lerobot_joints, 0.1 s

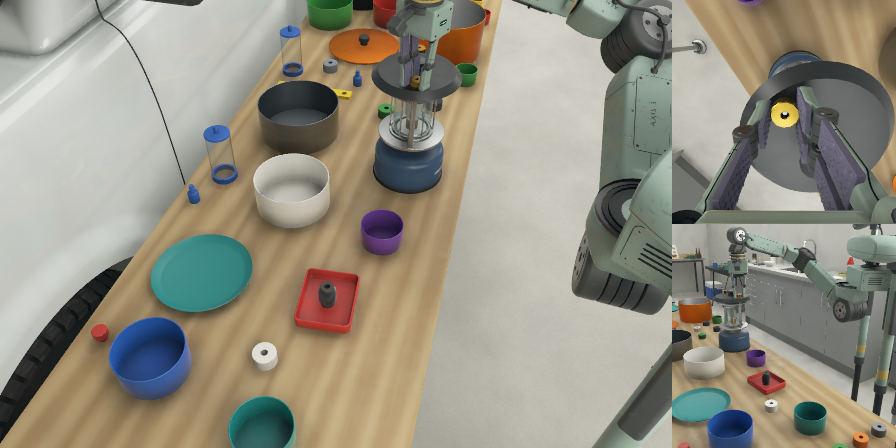R joints 63 118 -74 87 -61 105 -60, 707 -107 278, 0 0 -100, 100 4 0, 23. Torso joints 615. Base. Camera 108 636 847, 52 -47 -71, -68 -74 -1
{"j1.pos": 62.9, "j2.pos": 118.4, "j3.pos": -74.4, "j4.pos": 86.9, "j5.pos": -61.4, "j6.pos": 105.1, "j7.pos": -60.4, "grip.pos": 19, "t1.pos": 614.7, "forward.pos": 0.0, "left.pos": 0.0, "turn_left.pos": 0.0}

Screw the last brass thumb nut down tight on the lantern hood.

{"j1.pos": 62.9, "j2.pos": 119.1, "j3.pos": -74.9, "j4.pos": 86.8, "j5.pos": -60.8, "j6.pos": 104.7, "j7.pos": -31.5, "grip.pos": 0, "t1.pos": 614.4, "forward.pos": -0.1, "left.pos": -0.1, "turn_left.pos": 0.0}
